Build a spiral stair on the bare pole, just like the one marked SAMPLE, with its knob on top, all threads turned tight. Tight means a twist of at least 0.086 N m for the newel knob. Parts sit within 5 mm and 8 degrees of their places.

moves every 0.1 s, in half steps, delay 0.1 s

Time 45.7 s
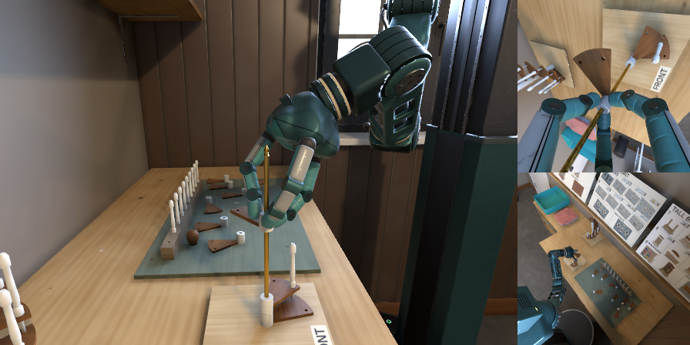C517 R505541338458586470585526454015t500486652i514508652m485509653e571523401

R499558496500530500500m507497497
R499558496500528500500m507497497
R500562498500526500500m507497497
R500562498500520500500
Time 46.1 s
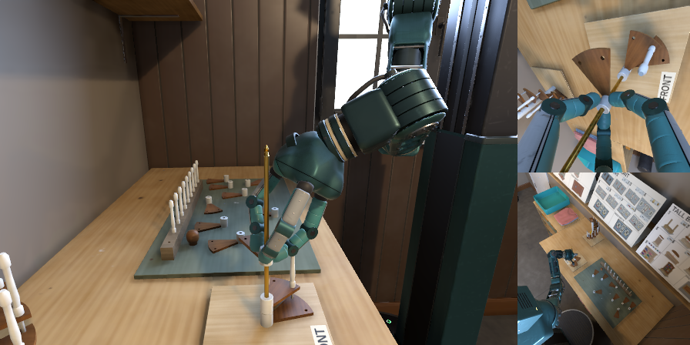C517 R505553337453586480573526437014t500486652i514508652m486508653e572521397

R498550498500512500500i496498498m506498497
R498536498500506500500m506498497
R498526498t500502499i496498499m505498498
R498518498t500503499m506498498
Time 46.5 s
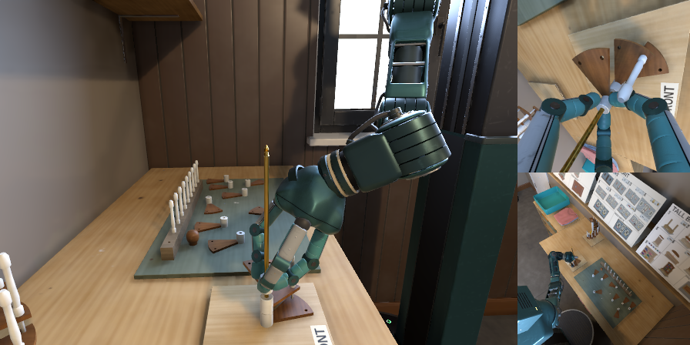C517 R505563337451586484568526431015t500486652i514508652m486508652e572519395

R498510500i495497498m507497497
Rm507497497
Rm507497497
Rt500504498m507497496
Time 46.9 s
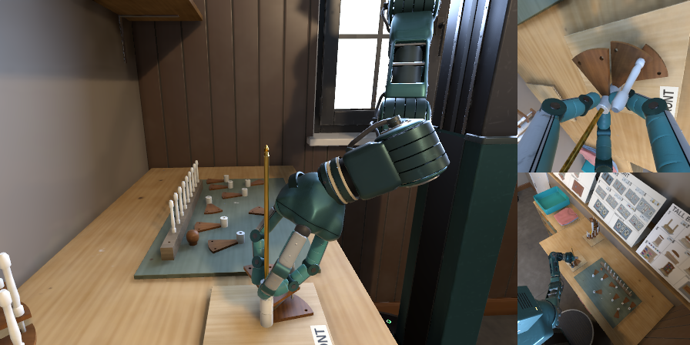C517 R505565337451586484568526431015t500486652i514508652m485508653e572519395

hold
hold
R500500500t500503499i496498499m505498498
Rt500501500i499499500m502499500
Rt500499500i501500500m499500500
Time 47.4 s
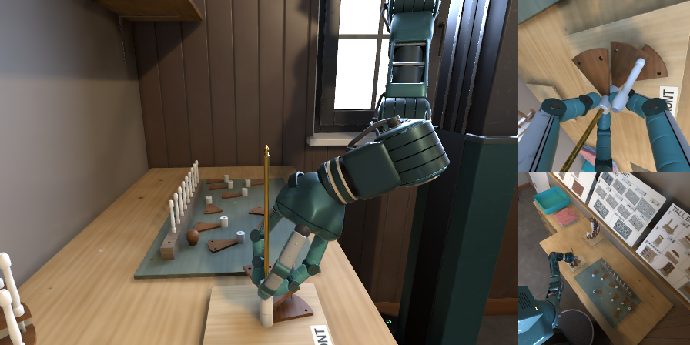C517 R505565337451586484568526431015t500486652i514508652m485508652e572519395

Rt500499500i501501500
Rt500498500i502501500m498501500
Rt500497500i502501500m498501500
Rt500493500i506503500m495503500
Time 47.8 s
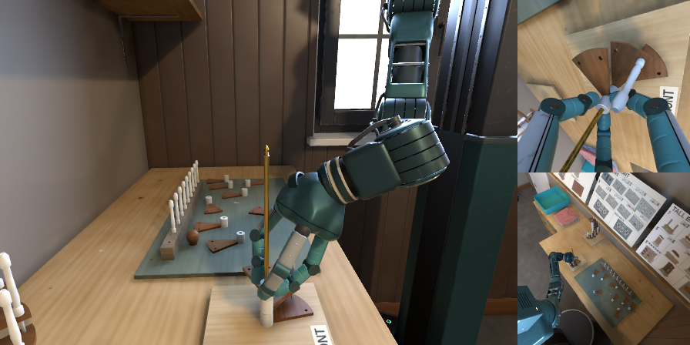C517 R505565337451586484568526431018t500484653i516509652m484509653e572519395

R500500502t500493500
hold
Ri501500501
hold
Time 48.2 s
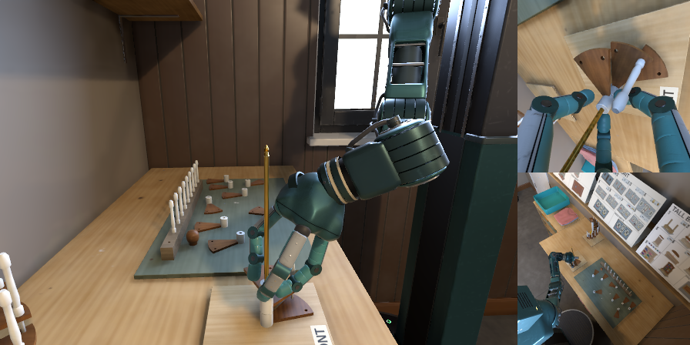C517 R505565337451586484568526431029t500477653i520512652m480512653e572519395

hold
R510494503
R523486507
R534480512
R538474513t500503500i497498500m503498500
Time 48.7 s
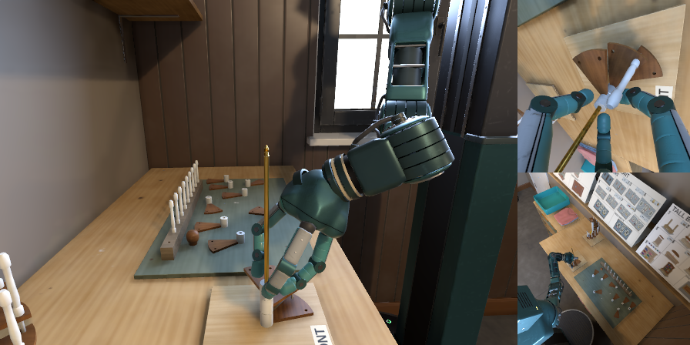C517 R507563338451586484568526431031t500476653i521512653m479512653e573520396

R533466506498496498500t500502499i497498499m503498499
R520454499495490495500t500505498i493496497m507496497
R510440503495482493500t500501500i499499500m501499500
R502430512495478495500t500503500i496498499m503498499
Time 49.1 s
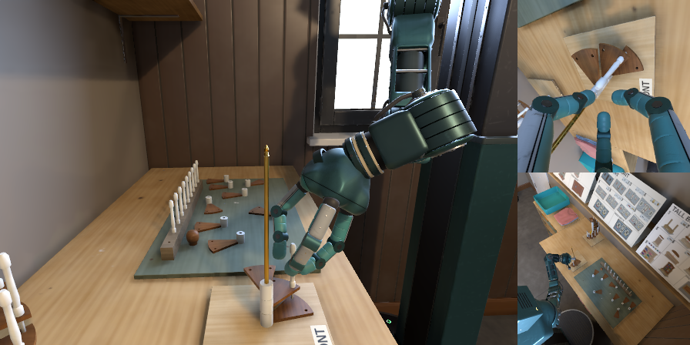C517 R514556339453586480571524433023t500479652i517510652m483510652e577524399

R490432532496476497500t500503500i496498499m503498499
R476440549500478498500t500499500i501500500m499500500
R460454566504480498500t500502499i497498499m503498499
R447470575510482499500t500500501i502501502m499501502
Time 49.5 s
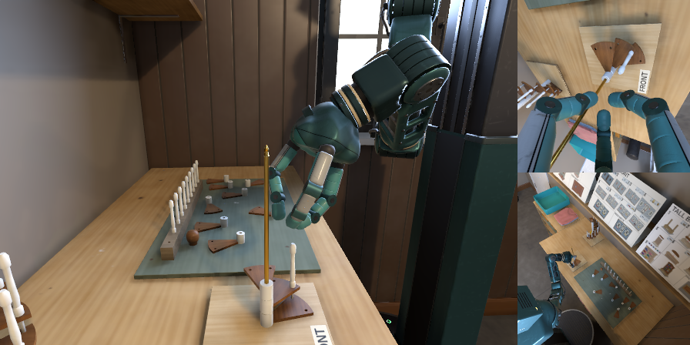C517 R513542345460587471582520446017t500482652i514508651m485508651e575527405

R436488581516484498500t500502500i499499500m501499500
R428502580518486498500t500503499i497498499m503498499
R417514579521488493500t500499500i502501500m499501500
R407524579525490489500t500498501m498501501
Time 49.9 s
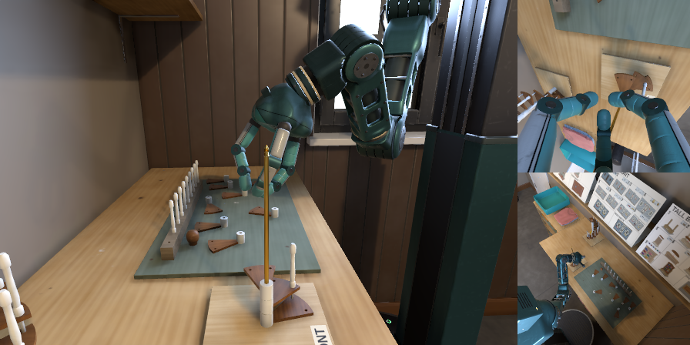C517 R500538362465590475588523458015t500484652i513508651m486508651e568528412

R397528578524490485500
R393532576524490481500
R392530572521490475500
R398526568519488473500
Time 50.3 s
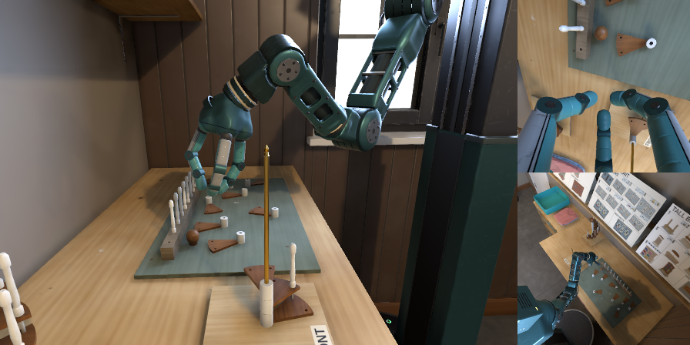C517 R479544379478597490594518470019t500482652i516509652m485509652e554523416

R413520558513488476500
R431516543508490481500
R455514528504494487500
R475514513501496494500
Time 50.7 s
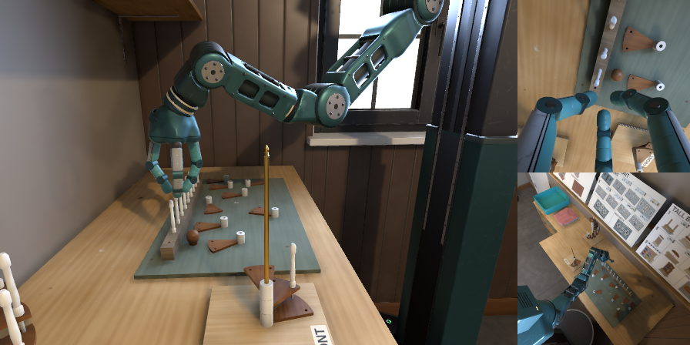C517 R460549392497600499598503479020t500482653i516509652m485509652e536510418

R492510503500498498500
hold
R500500500
hold
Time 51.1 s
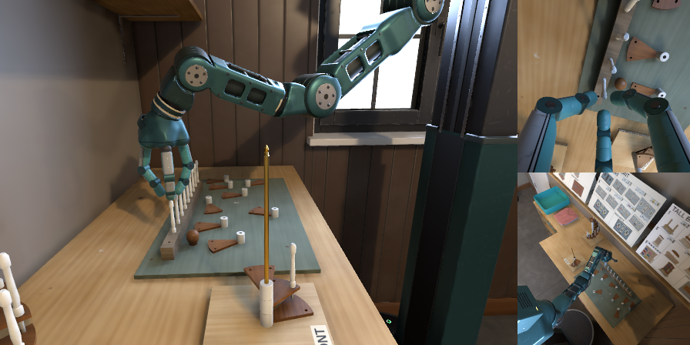C517 R457551394500600500598499481020t500482653i516509652m485509652e533507419

hold
R500508500
R502518498
R502530498
R502536500
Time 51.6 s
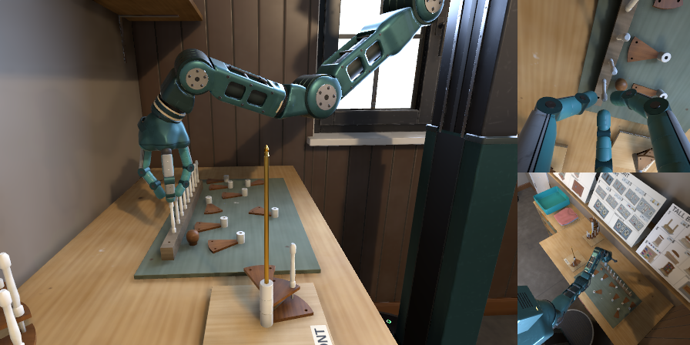C517 R457553394500600500598500481020t500482653i516509652m485509652e533507419

R500532500
R500522500
R500510500
hold
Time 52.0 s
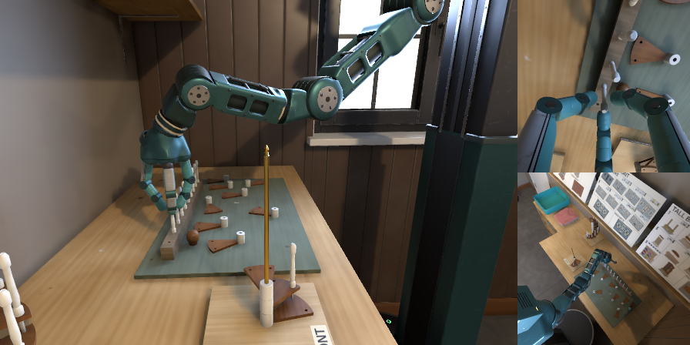C517 R457560394500600500598500481020t500482653i516509652m485509652e534508419

R500500500
Rt500503500i498499500m502499500
Rt500505500i496498500m504498500
Rt500505500
Rt500505500i496498500m504498500
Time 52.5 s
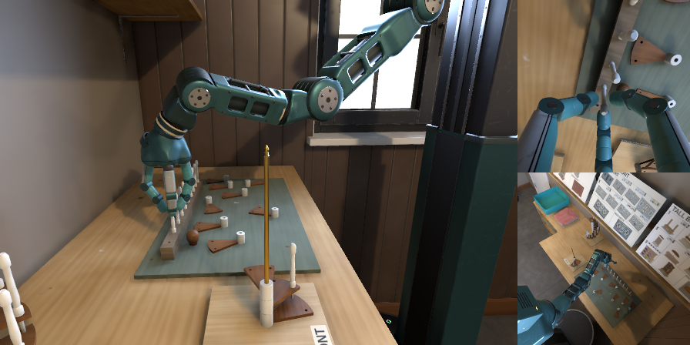C517 R457560394500600500598500481017t500483653i515509652m485508652e534508419

Rt500505500i496498500m504498500
Rt500505500i496498500m504498500
Rt500505500i496498500m504498500
Rt500501500i498499500m502499500
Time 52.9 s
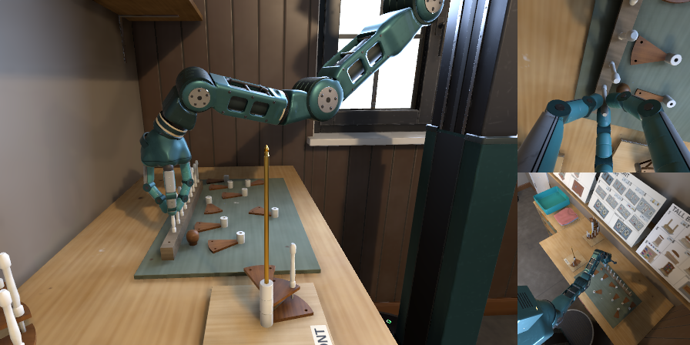C517 R457560394500600500598500481005t500490653i510506652m490506653e534508419

Rt500503498i496498497m504497497
Rt500506496i492495494m509495494
Rt500509495i489494493m511494493
hold
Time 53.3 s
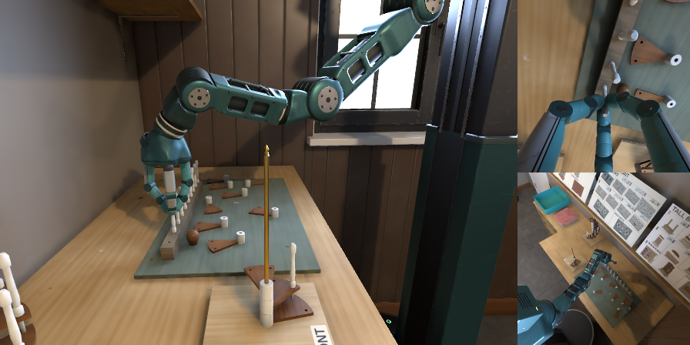C517 R457560394500600500598500481002t500492652i509505652m492505652e534508419

hold
R500486500t500507496
R500472500
R500458500
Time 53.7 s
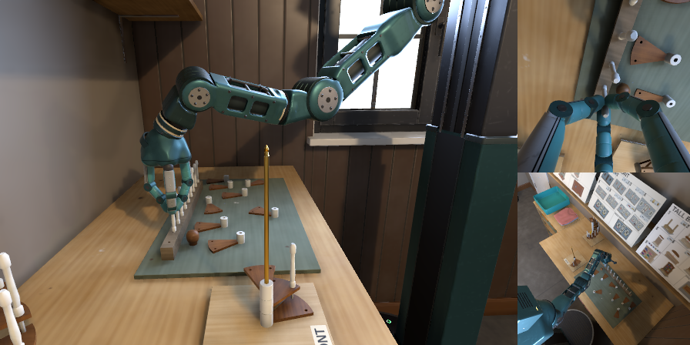C517 R457559394500600500598500481001t500493652i509505652m492505652e534508419

R502454498
R512456484499498504500
R526462466497498508500
R554466451494500513500
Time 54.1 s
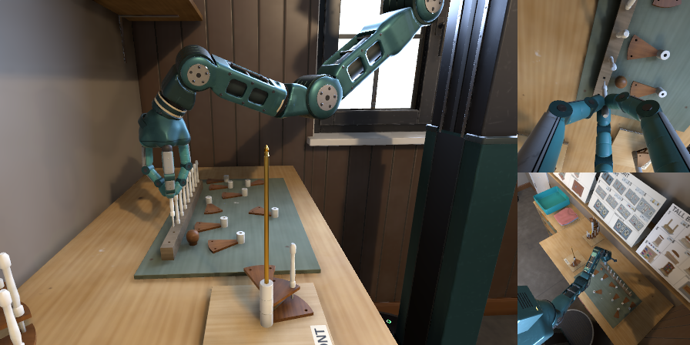C517 R458550393498600499598501481001t500493652i509505652m492505652e534508418

R581466437488500516500
R609474436486500514500
R625480437485500510500
R623490440488500504500
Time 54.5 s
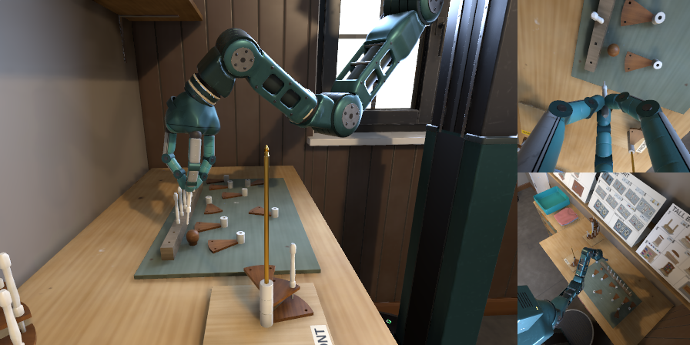C517 R474543380488599491598511481001t500493652i509505652m492505652e547518415

R609500441493500495500
R589508436502500488500
R569512429508500483500
R549512425514500480500
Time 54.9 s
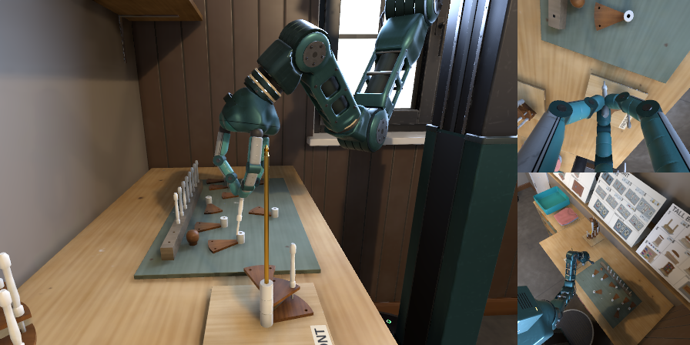C517 R497542367488598487598509480001t500493652i509505652m492505652e559524411

R533512429518500482500
R519512447514500486500
R510512470509500491500
R505506489
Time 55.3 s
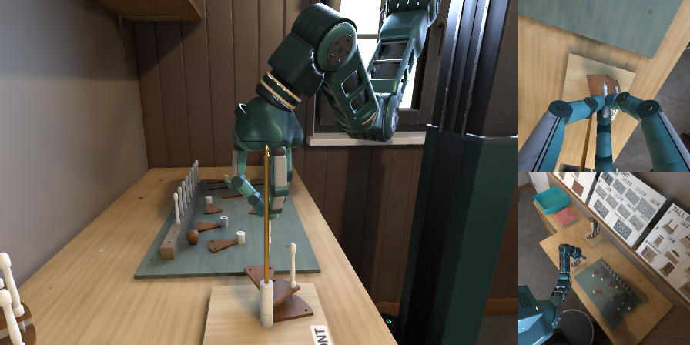C517 R505545354500600496598499481001t500493652i509505652m492505652e558516399

hold
R500500500500498500500
hold
R500500500500500500500
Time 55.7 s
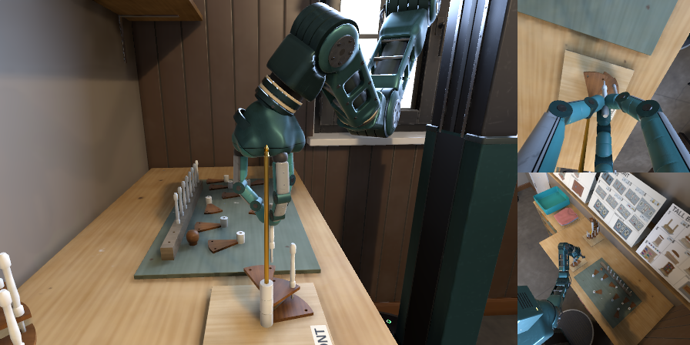C517 R506546352503600499598497481001t500493652i509505652m492505652e558514397

R500502500
R498508500
R498514502498500502500
R498516502
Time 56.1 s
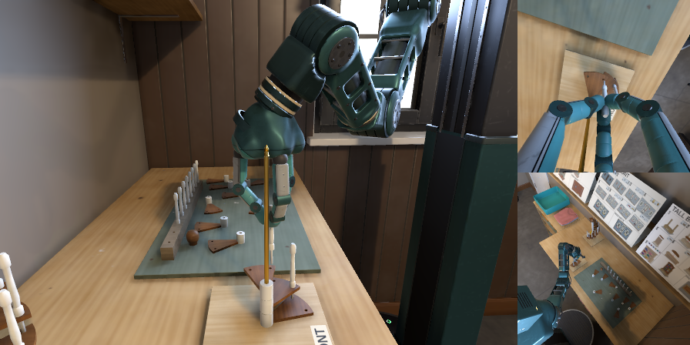C517 R506546351503600499598497481001t500493652i509505652m492505652e558514397

R500514500
hold
hold
R500500500i490495495m511495494
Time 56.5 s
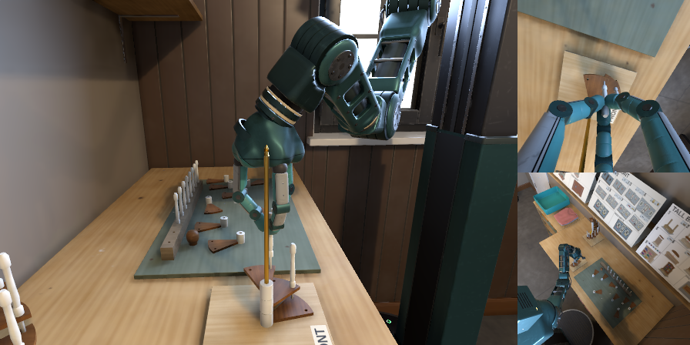C517 R506549352502600499598498481001t500493652i509505652m492505652e559516399

hold
R500502500
R504508499
R506516499i490495494m511495493
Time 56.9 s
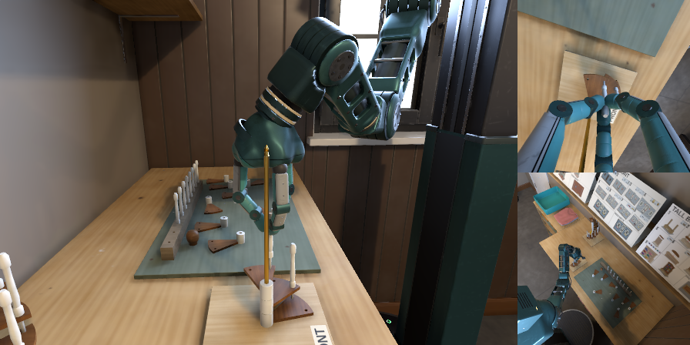C517 R506549352502600499598498481001t500493652i509505652m492505652e559516399

R506518499i490495494m511495493
R506516499t500506497i490495494m511495494
Ri490495495m511495494
Ri490495495m511495494
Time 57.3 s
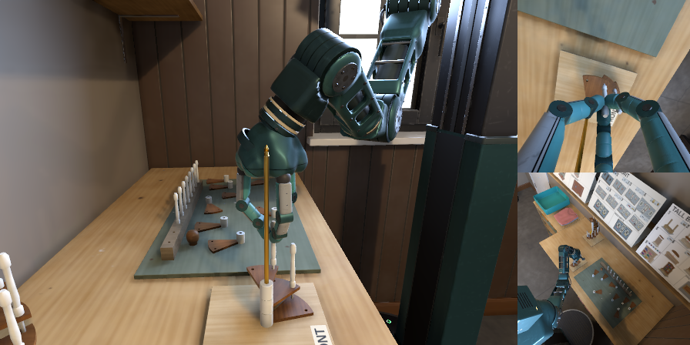C517 R507553351502600499598498481001t500493652i509505652m492505652e560517399

Ri490495495m511495494
Ri490495494m511495494
Ri490495494m511495494
Ri490495494m511495494
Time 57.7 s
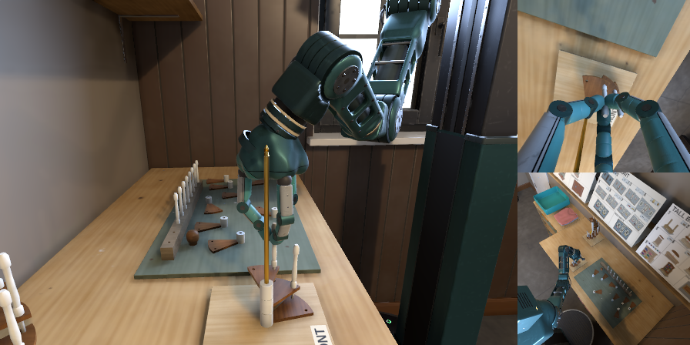C517 R507553351502600499598498481001t500493652i509505652m492505652e560517399

R500502500i490496495m511495494
R500506502i490496495m511495494
R500508502i490496495m511495494
R500508500i490495494m511495494
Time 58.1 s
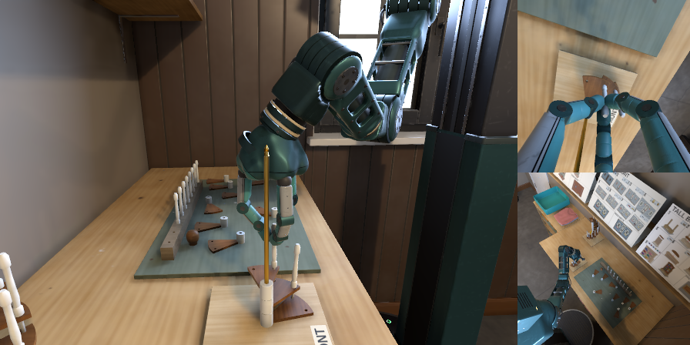C517 R507553351502600499598498481001t500493652i509505652m492505652e560517400

R500506500i489495494m511495494
Ri489495494m511495494
Ri490496495m511495494
Ri490496494m511495494
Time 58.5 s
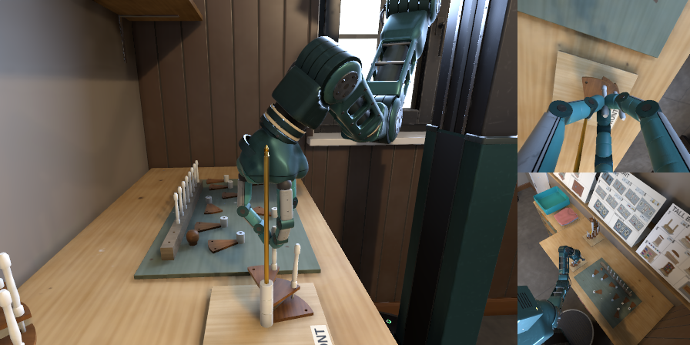C517 R507555352502600498598498481001t500493652i509505652m492505652e560517400

Ri490496494m511495494
R498502500502500500500i489496494m511495494
Rt500505497i491496495m510496494
R498500498502500502500t500502499i496498498m504498498
Rt500499500i501500500m499500500
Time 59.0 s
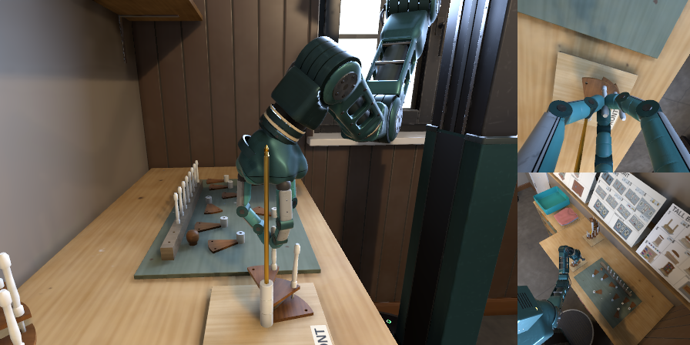C517 R507555352502600499598498481001t500492652i509505652m492505652e560517400

Rt500499500
Rt500498500i501501500m499501500
Rt500498500i502501500m498501500
Rt500495500i504502500m496502500
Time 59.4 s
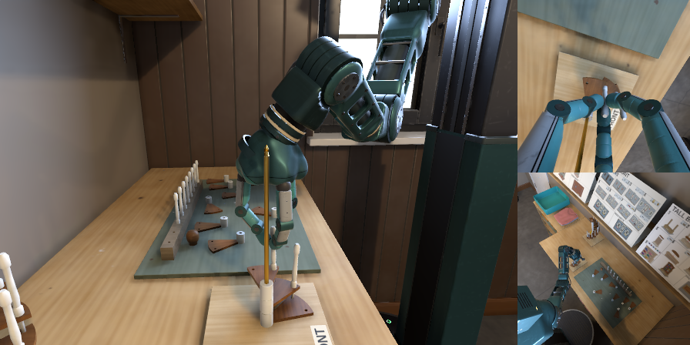C517 R507555351501600500598499481005t500490652i510506652m490506652e560517399

Rt500493500i506503500m494503500
Rt500494500i504502500
hold
Rt500498501
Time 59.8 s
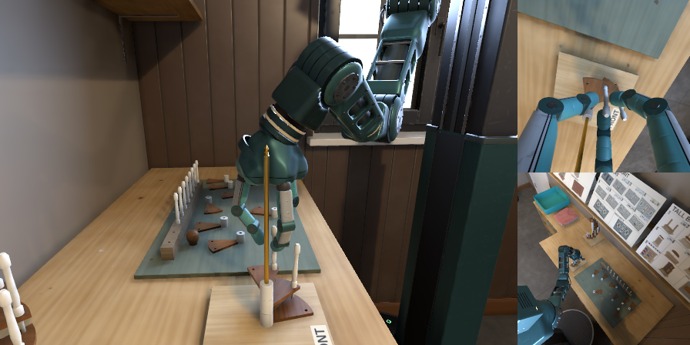C517 R507555351501600500598499481017t500483652i515509652m485509652e560517399

hold
Rt500499500
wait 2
R500488500
R500474500
R500462500
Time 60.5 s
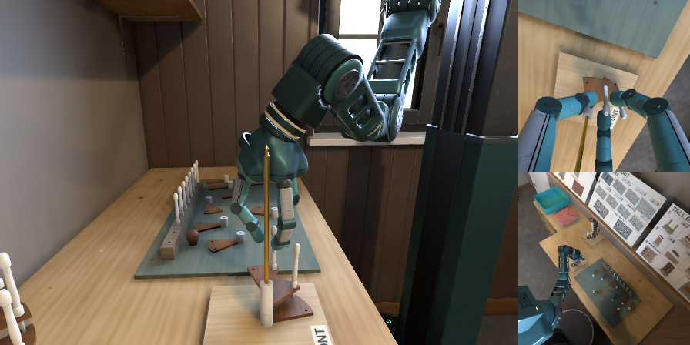C517 R507553351501600500598499481019t500482652i515509652m484509652e560517399

R499458504t500497500i504502500m497502500
R494462517501506504500t500495500i505503500m495503500
R490468534499512510500
R489474556498518516500
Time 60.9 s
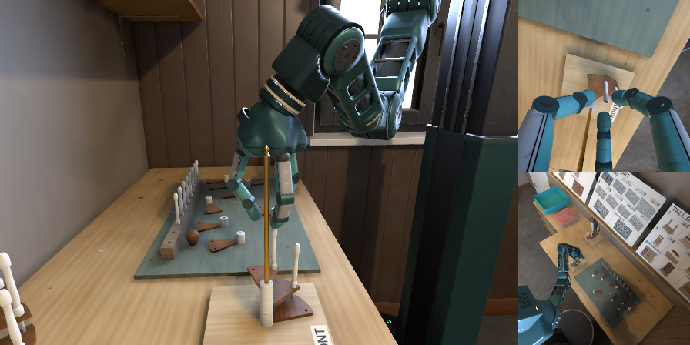C517 R506545354499600500598501478027t500478652i519511652m481511652e559515398

R488480578499524520500t500499500
R492490598499530520500
R499502613498536518500
R502514621498540516500
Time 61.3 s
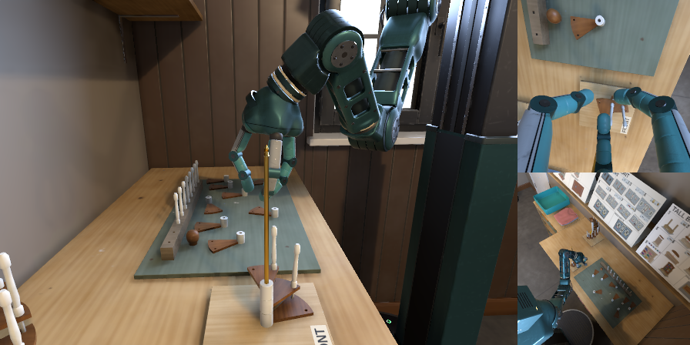C517 R504541372484599499590514460030t500476652i520512652m479512652e562523406

R504520625500540514500
R506524624500542512500
R506528624497544510500
R504532623497544508500
